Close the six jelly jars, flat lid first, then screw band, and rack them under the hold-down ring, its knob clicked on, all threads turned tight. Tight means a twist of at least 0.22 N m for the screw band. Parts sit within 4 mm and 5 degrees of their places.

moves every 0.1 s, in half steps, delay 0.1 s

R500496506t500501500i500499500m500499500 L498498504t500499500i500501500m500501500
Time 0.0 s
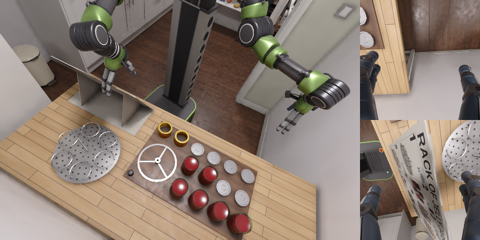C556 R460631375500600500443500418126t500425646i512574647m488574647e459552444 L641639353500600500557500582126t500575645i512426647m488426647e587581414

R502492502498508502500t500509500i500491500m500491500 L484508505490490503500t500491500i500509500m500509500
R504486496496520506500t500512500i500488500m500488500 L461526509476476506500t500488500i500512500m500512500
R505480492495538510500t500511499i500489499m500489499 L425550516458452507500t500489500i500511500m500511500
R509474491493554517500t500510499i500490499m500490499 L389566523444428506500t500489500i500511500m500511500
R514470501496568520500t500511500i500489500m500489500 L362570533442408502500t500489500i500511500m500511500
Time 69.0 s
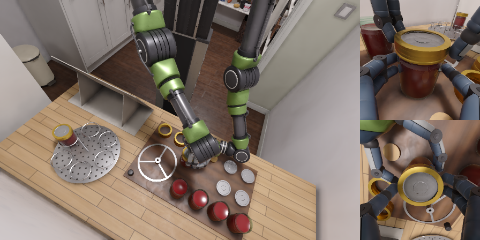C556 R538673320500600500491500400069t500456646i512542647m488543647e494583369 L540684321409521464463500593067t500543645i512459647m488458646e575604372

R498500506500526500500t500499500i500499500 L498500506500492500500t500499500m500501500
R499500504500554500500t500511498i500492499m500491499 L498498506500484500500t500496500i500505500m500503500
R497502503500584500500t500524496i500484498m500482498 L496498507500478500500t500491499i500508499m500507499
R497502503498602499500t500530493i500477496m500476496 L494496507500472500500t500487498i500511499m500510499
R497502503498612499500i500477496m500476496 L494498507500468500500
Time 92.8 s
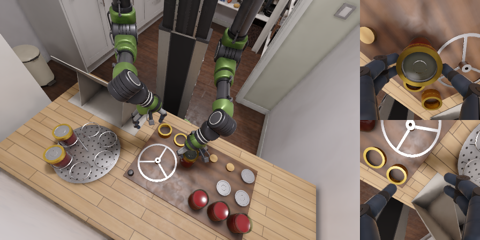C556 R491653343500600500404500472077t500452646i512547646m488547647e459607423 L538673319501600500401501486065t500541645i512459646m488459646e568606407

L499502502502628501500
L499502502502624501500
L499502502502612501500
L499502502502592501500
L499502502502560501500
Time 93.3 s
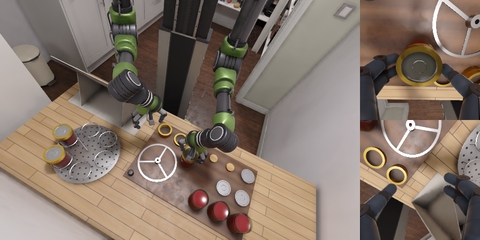C556 R491653343500600500404500472077t500452646i512547646m488547647e459607423 L538673319500600499425501567065t500541645i512459646m488459646e566607393

hold
L499502504502512501500
hold
hold
hold
L499504504t500494500i500506500m500505500
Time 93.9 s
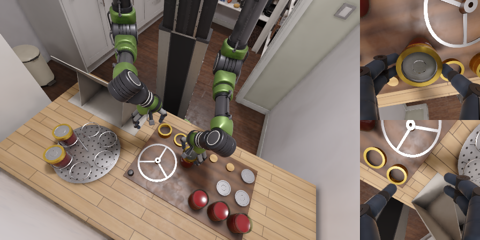C556 R491653343500600500404500472077t500452646i512547646m488547647e459607423 L538673319500600499431501573065t500541645i512459646m488459646e565607391

R502500501500498500500 Lt500499500i500500501m500500501
R517506492502488501500 Lt500501500i500499500m500499500
R537516479506474502500 L499504502499502502500t500503500i500498500m500498500
R562526462510456501500 L505500505490510514500t500504500i500497500m500497500
R584534450512442501500 L511498507478522527500t500507500i500493500m500493500
R600538443510434503500 L516500510462532550500i500495500m500494500
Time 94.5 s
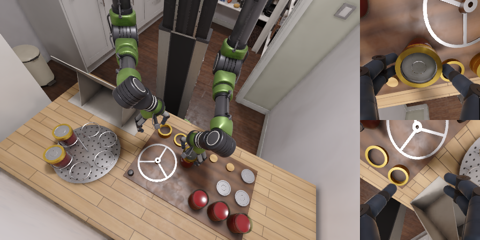C556 R497656339499600504410501457077t500452646i512547646m488547647e462606411 L538673319497600497433500574072t500545645i512455647m488456647e566607394

R608538444508432502500 L518508511449536567500
R614536445501430502500 L518520511446532581500m500499500
R616532446498428499500 L516530510444528587500t500501501
R615528449493424496500 L511538507448522588500
R609522454492420492500 L507540504452518587500
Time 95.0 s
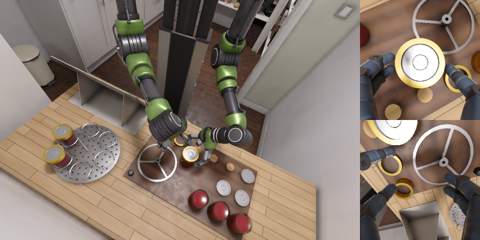C556 R520664327495600506441502419077t500452646i512547646m488547647e478598385 L540676321446579472452499588082t500550645i512451647m488451647e564607401

R595516463492422490500 L504538501459514576500
R578514471494430490500 L504534501466510566500
R552518483498448493500 L501526502474506553500
R531524492499468496500 L499520504481506541500
R511526499 L499516504486504529500
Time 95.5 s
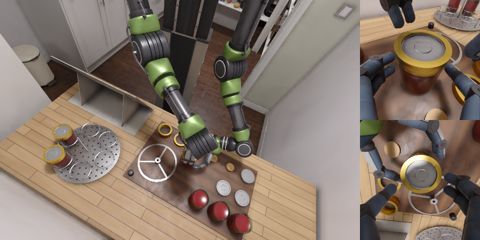C556 R538669319499600500488500401077t500452646i512547646m488547647e492585371 L541683320413531462460500592082t500550646i512451647m488451647e570606382

R501526502499494498500 L497512503491504520500
L499506504495502513500
hold
R499502502
hold
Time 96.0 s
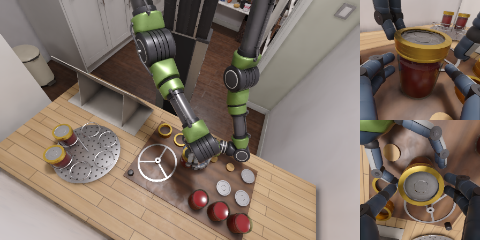C556 R538672319500600500490500400077t500452646i512547646m488547647e493583369 L541685320410520463462500592082t500550646i512451647m488451647e575604372

hold
hold
L498498501
hold
L496498501
hold
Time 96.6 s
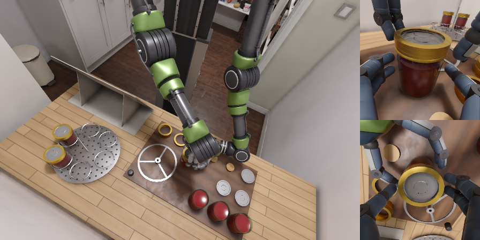C556 R538672319500600500490500400077t500452646i512547646m488547647e493583369 L541685320410521463462500592082t500550646i512451647m488451647e575604372

hold
hold
Rt500504500i500495500m500496500 Lt500497500i500504500m500504500
R499498504t500506500i500494500m500494500 Lt500489500i500511500m500512500
Rt500508500i500494500m500494500 L499498504t500489500i500511500
Rt500502500i500497500m500497500 L501496504498498499500t500500499i500501500m500501500
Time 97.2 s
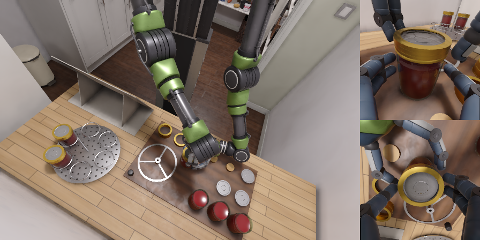C556 R538672319500600500490500400069t500456646i512542646m488543647e493583369 L540685320410521463462500592069t500544646i512457647m488458647e575604372

Rt500501500i500499500m500499500 Lt500498500i500502500m500501500
R499496504500504500500t500512498i500491499m500490499 Lt500493499i500505499m500505499
R499498504500528500500t500524495i500482498m500482498 L499498504500492500500t500488499i500509499m500508499
R499500504500556500500t500530492i500477496m500476496 L497498505500486500500m500508499
R499500502500584500500t500528493 L497498505500478500500t500487498i500512499m500511499
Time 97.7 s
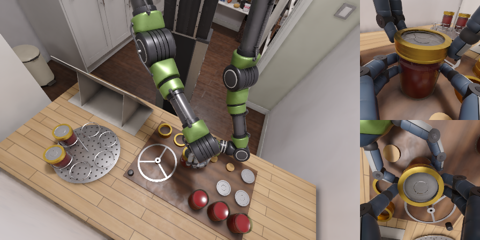C556 R539673319500600500478500402064t500460645i512541646m488542646e492585371 L541684320411521459458500591065t500541645i512459647m488459646e574605376

R499500502500600500500t500529493i500475496m500474496 L496498507500472500500
R498500501501610498500 L496498507500470500500
R499502502501614498500 L496498507500468500500
R499502504499614498500 L496498507500468500500
R499502502499614498500 L496498507500468500500
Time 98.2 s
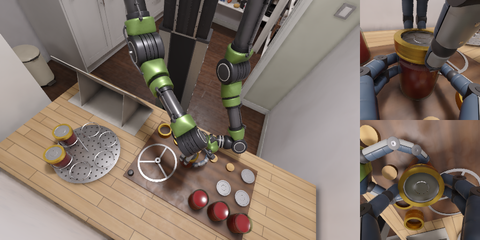C556 R539673319499600500417499444063t500461645i512540646m488541646e483595382 L540684321421521443441500581064t500540645i512459647m488459647e568607388

R499502502499614498500 L496498507498468499500
R499502502501614498500 L497498505500468500500
R499502502501614498500 L497498505500468500500
R499502502498612499500 L497498505500468500500
R499502502498598499500 L497498505498470499500
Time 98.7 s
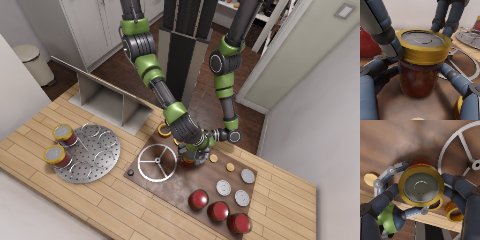C556 R539673319499600501401499513063t500461645i512540646m488541647e477601394 L540684321434521428426500568064t500541645i512459647m488460647e562607399

R499502502496582499500 L497500503498476499500
R499500502497552497500
L498498501500492500500
hold
R499500502500502500500
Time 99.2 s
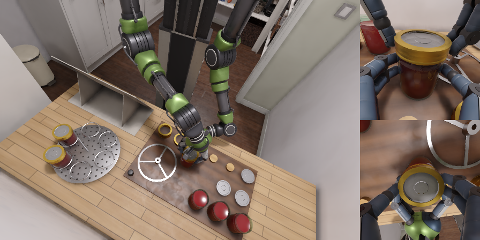C556 R539673319500600500417500555063t500461645i512540646m488541647e475603399 L540684322444521420418500558064t500541645i512459647m488460647e559606404

hold
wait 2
Rt500515498i500487499m500487499 Lt500494500i500506500m500505500
R499496504t500501500i500500501m500500501 Lt500500499i500501500m500501500
Rt500499500i500501500m500501500 Lt500502500i500499500m500499500
R499496502498494499500t500498500i500502500m500502500 L498500501500502500500t500502500i500497500m500497500
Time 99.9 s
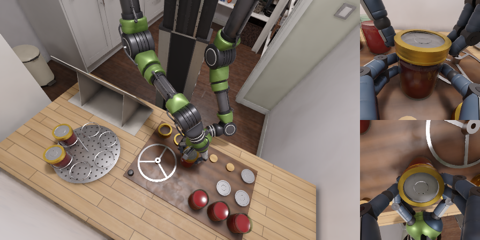C556 R539673319500600500417500556066t500459645i512542647m488543647e475603399 L540684321444521420418500557066t500542645i512459647m488459647e559606404

R499498502498468499500t500497500i500503500m500503500 L499500502500510500500t500503500i500496500m500496500
R497498503500436500500t500495500i500505500m500504500 L502500501500518500500t500504500i500496500m500496500
R497498503500402500500t500494501i500503500m500503500 L504498499500526500500
R499498502500382500500t500497501m500501500 L505498497500532500500t500502501
R502498501501370498500t500499500 L503498497500536500500
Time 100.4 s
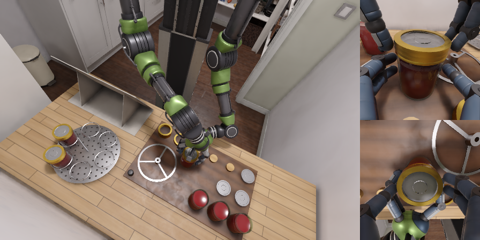C556 R538673320499600500401499513077t500452646i512546647m488547647e477601394 L540684321435521427426500567076t500547645i512454647m488455647e562607399

R502498501501366498500t500501500 L503500497500538500500
R499498502501364498500 L503498497500538500500
R499496504500364500500 L505498497500538500500
R497496503502364501500 L502498499500538500500
R497496503502368501500 L502498499500536500500
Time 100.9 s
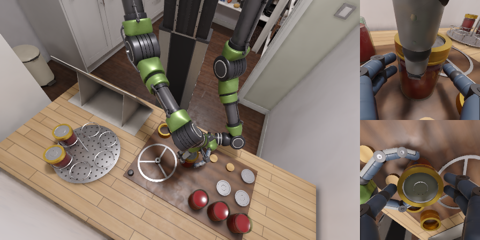C556 R539673319500600499426499433077t500453646i512546647m488547647e485593379 L540684321419521445444500583076t500547646i512454647m488454647e570607385

R497496503502382501500 L501498498500532500500
R498496506502402501500 L501498498500528500500
R498496506501436502500 L501498498
hold
hold
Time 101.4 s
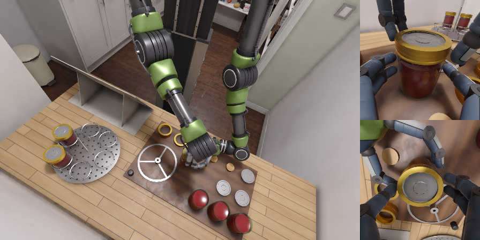C556 R538673320500600500488500401077t500453646i512546647m488547647e493583370 L541684320410520462461500592076t500547646i512454647m488454647e575605373

R497498503500498500500
hold
hold
hold
R499498502
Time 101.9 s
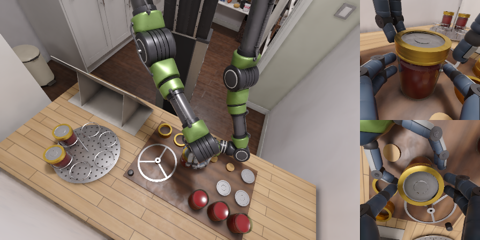C556 R538673320500600500490500400077t500453646i512546647m488547647e493583369 L541684320410521462461500592076t500547646i512454647m488454647e575605373

hold
L499498504
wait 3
Rt500504500i500496500m500496500 L501500504t500496500i500504500m500504500
R499498504t500510500i500490500m500489500 Lt500490500i500510500m500505500
Rt500507500i500495500m500495500 Lt500495500m500505500
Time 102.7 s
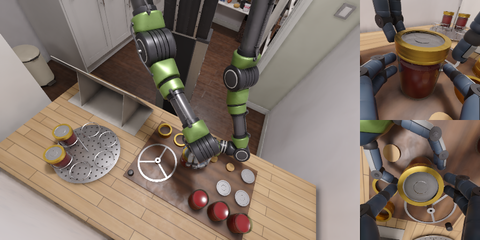C556 R538673320500600500490500401072t500455646i512544647m488545647e494583369 L541684321410520462461500592072t500545646i512456647m488456647e575605373

R499498504500504500500t500499500 L499498504t500495500i500505500m500505500
R499500504500526500500t500510499i500492499m500493499 L498498506501494498500t500500499i500500499m500501500
R499500504500554500500t500522496i500484498m500483498 L496498507501486498500t500495499i500504499m500503499
R499502504500584500500t500531492i500477496m500476496 L496498507500478500500t500490499i500508499m500506499
R499502504498600499500 L496498507500472500500t500487498i500511499m500510499
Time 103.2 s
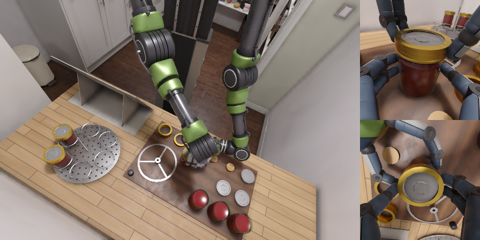C556 R539673320500600500473500404064t500459645i512541646m488541647e490586372 L541685321412521459458500591066t500541645i512458647m488459646e573606378

R499502502498610499500t500530492i500475495m500475495 L496498507500468500500t500488499
R499502502501614498500 L498498508500468500500t500488499i500512499m500511499
R499502502501614498500t500529493 L498498508500468500500
R498502501501614498500 L497498505498468499500
R498502501499614498500 L497498505498468499500
